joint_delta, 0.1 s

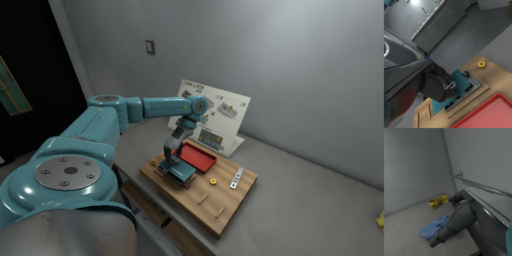R joints -3 26 29 140 61 -70 52, 425 -269 227, 36 77 -53, 92 -38 6, 96, tips 15 -12 123, 21 106 124, 4 106 125. L joints 71 74 -71 85 -81 115 27, 343 491 114, 0 0 -100, 97 25 0, 10, tips 15 -34 124, 23 -59 125, 6 -59 126. Torso joints 295. Base. Head 55 34. Camera 124 73 569, 48 68 -55, 82 -58 0

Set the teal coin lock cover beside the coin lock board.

L500472509554530495590490t502477491i498512496m499513494 B500500500 E500500
